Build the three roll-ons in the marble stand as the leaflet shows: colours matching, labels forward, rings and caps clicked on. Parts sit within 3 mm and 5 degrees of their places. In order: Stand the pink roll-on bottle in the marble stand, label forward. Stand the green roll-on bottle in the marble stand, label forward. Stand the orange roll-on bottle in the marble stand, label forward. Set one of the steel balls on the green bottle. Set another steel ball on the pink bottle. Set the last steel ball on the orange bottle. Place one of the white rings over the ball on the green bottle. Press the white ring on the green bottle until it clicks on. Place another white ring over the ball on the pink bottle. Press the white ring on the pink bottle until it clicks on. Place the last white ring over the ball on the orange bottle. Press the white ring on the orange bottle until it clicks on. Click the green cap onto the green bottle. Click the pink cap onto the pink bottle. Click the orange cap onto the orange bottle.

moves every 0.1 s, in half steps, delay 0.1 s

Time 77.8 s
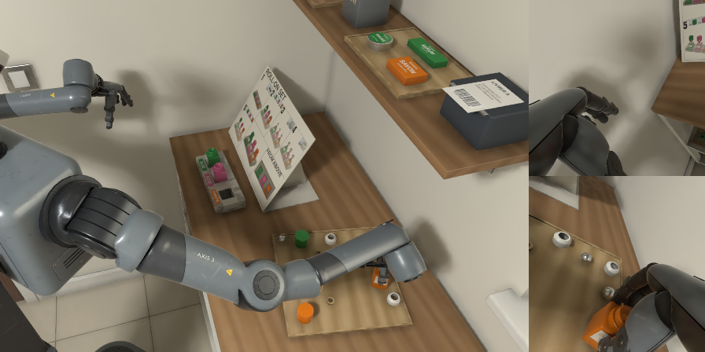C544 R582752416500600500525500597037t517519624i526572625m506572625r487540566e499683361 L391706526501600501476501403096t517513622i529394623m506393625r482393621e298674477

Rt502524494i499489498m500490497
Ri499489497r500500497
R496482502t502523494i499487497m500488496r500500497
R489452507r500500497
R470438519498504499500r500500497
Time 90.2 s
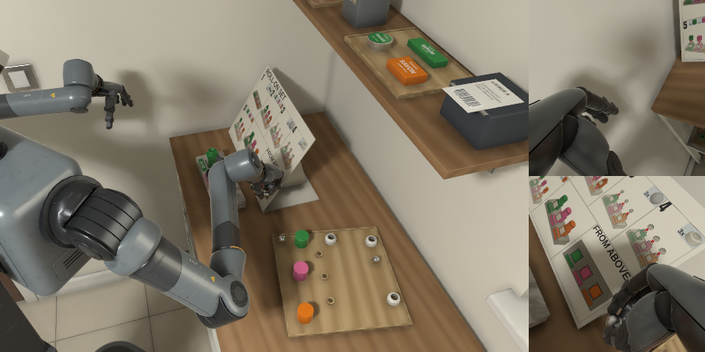C544 R498737477500600500562500579014t517532623i525563625m506563624r487542557e480705370 L391706526501600501476501403096t517513622i529394623m506393625r482393621e298674477

R416492571501482503500
R421492576499482502500
R429492583500484500500
R435490589500484500500
R439490594502484501500
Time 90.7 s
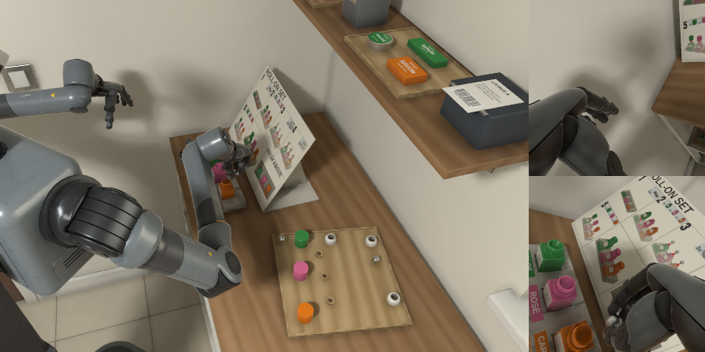C544 R477735497500600499548500588014t517532623i525563625m506563624r487542557e475704391 L391706526501600501476501403096t517513622i529394623m506393625r482393621e298674477

R443492594502486501500
R447494596502486501500
R452498588503488499500
R460506574503492499500
R473510549
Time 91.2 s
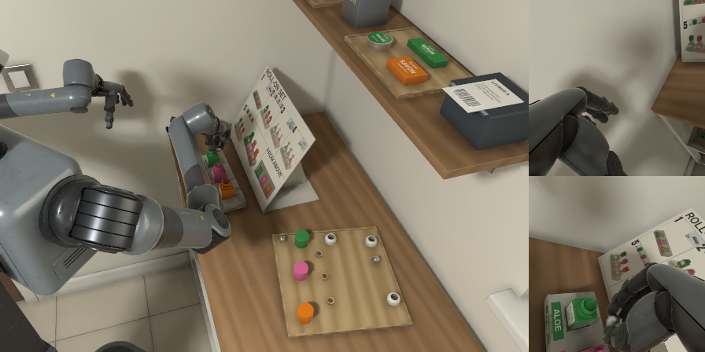C544 R462734522500600500537500593014t517532623i525563625m506563624r487542557e467697413 L391706526501600501476501403096t517513622i529394623m506393625r482393621e298674477

R490504520
hold
R504500498
hold
L500500500
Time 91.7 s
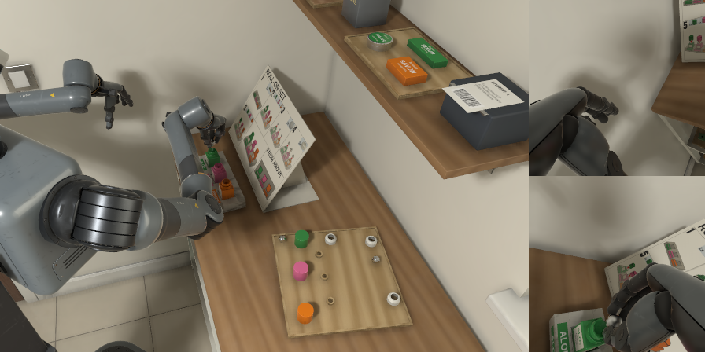C544 R460735527500600501536500593014t517532623i525563625m506563624r487542557e465696415 L391706526501600501476501403096t517513622i529394623m506393625r482393621e298674477

R497500501
hold
hold
R500498500
hold
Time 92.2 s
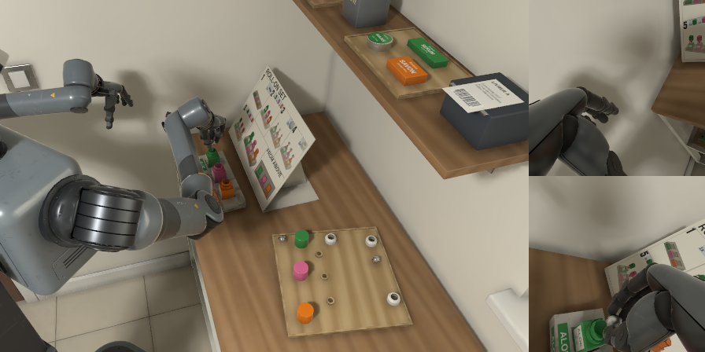C544 R460735527500600501536499593014t517532623i525563625m506563624r487542557e465696415 L391706526501600501476501403096t517513622i529394623m506393625r482393621e298674477

hold
hold
R499514502
R499528502e501498503
R499528502e501500503
R502518501
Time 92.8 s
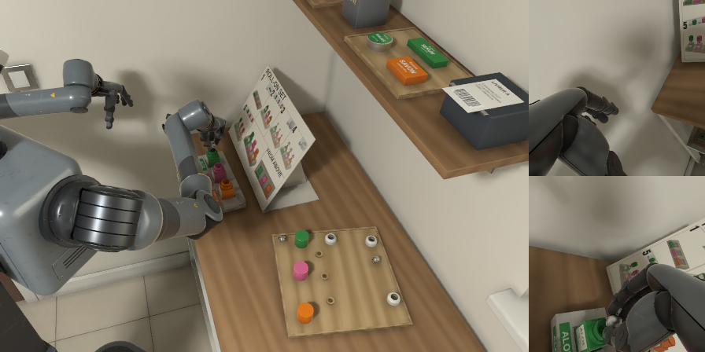C544 R459739528500600500536500593014t517532623i525563625m506563624r487542557e465695415 L391706526501600501476501403096t517513622i529394623m506393625r482393621e298674477

R500516500
R498514499
R498508499
hold
hold
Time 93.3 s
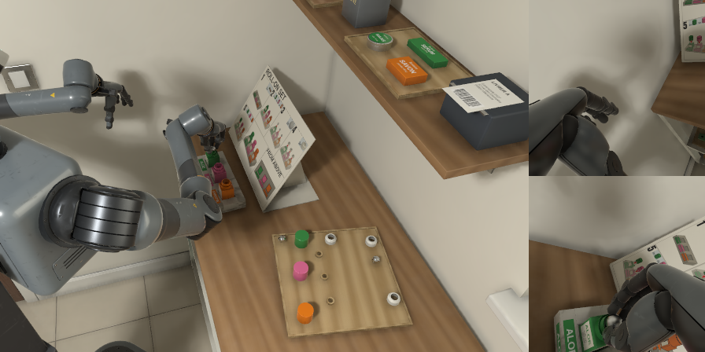C544 R459742528500600501536499593014t517532623i525563624m506563624r487542557e464696415 L391706526501600501476501403096t517513622i529394623m506393625r482393621e298674477

Rt500506498i500497499m500497499
Rt500501500i500500501m500499500
R500502500t500499500i500501500m500501500
Rt500499500i500502500m500502500
Rt500498500i500503500m500503500
Rt500498500i500503500m500503500
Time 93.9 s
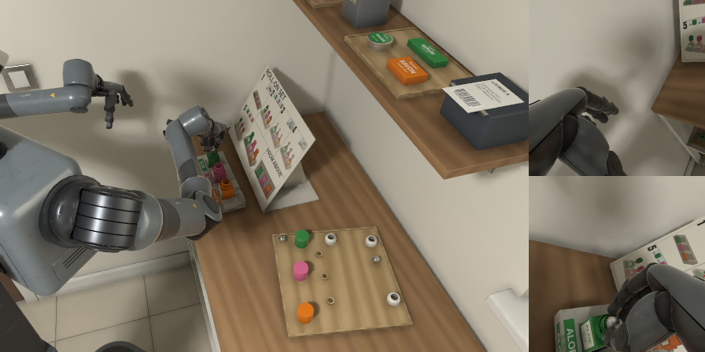C544 R459742528500600501536499593018t517530623i525564625m506564624r487542557e464696415 L391706526501600501476501403096t517513622i529394623m506393625r482393621e298674477

Rt500494500i500505500m500505500r500499504
Rt500494500r500498506
Rm500503500r500498506
Rt500499500r500499506
Rm500501500r500500504
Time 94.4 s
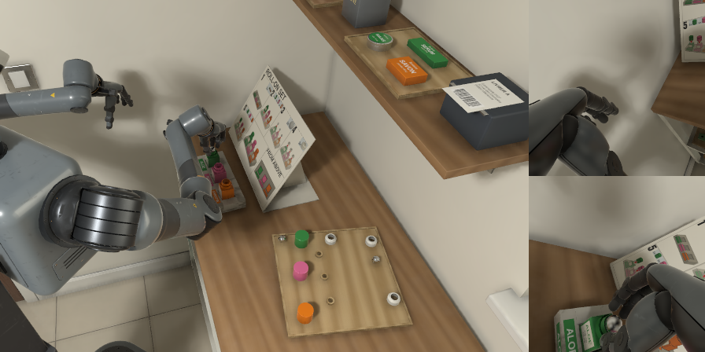C544 R459743528500600501536499593030t517523623i526570625m506569624r487540563e464696415 L391706526501600501476501403096t517513622i529394623m506393625r482393621e298674477

hold
R502482497
R507452492r500500501
R520444475
R540458445
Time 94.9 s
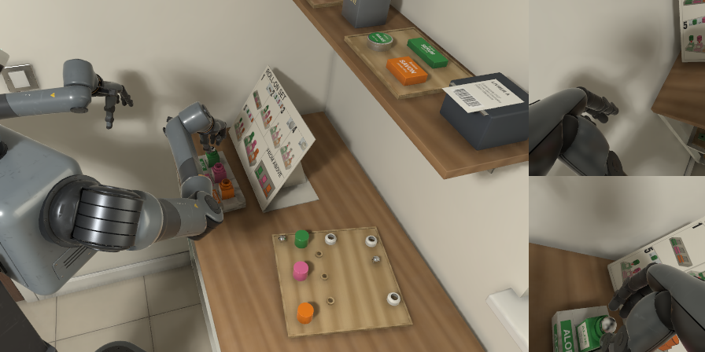C544 R460736527500600501536499593030t517524624i526570625m506570624r487540566e467696413 L391706526501600501476501403096t517513622i529394623m506393625r482393621e298674477

R556482422
R562500416
R563512414497500501500
R561518418
R558520418e534508416
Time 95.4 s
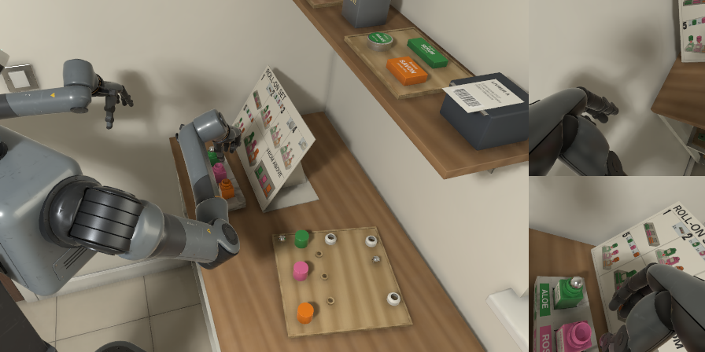C544 R476734506500600500536500593030t517524624i526570625m506570624r487540567e477702392 L392706526501600501476501403096t517513622i529394623m506393625r482393621e298674477

R558520418
R560520419
R561520418
R560518419
R561518418
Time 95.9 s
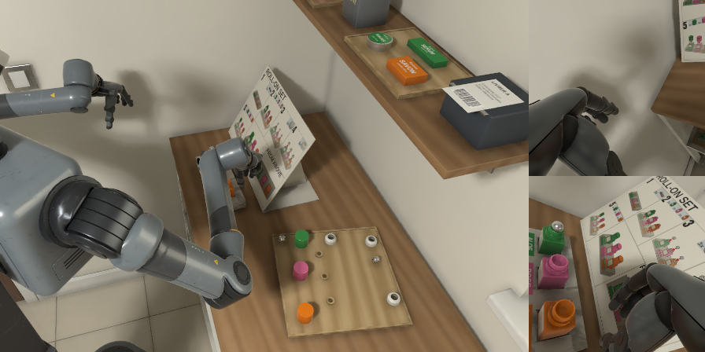C544 R492739483500600500536500593030t517524624i526570625m506570624r487540567e484702369 L391706526501600501476501403096t517513622i529394623m506393625r482393621e298674477

R559520417
R558520418
R560522419
R561524418
R554526425
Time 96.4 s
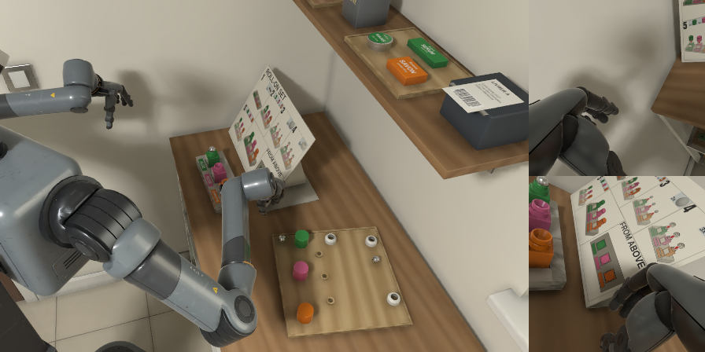C544 R508745461500600500536500593030t517524624i526570625m506570624r487540567e485696348 L391706526501600501476501403096t517513622i529394623m506393625r482393621e298674477

R542528441e502476454
R527524463
R514512485
hold
hold
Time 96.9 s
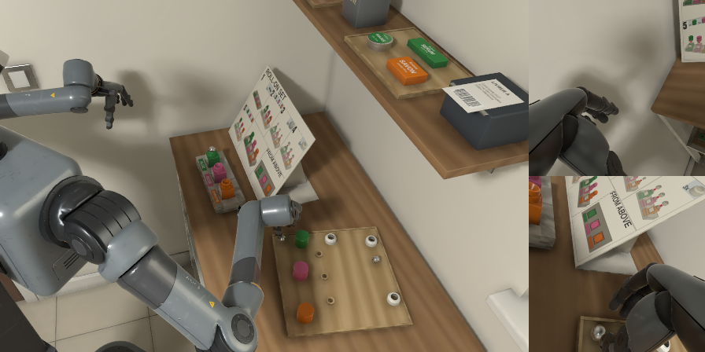C544 R516750450500600500536500593030t517524624i526570625m506570624r487540567e486693341 L391706526501600501476501403096t517513622i529394623m506393625r482393621e298674477

hold
R497526498t500502500i500498500m500499500
R497550498t501506499i500496499m500497499r500500499
R498550499t500502500i500499500m500499500r500501500
R500534500t500506499i500497499m500497499r500500499
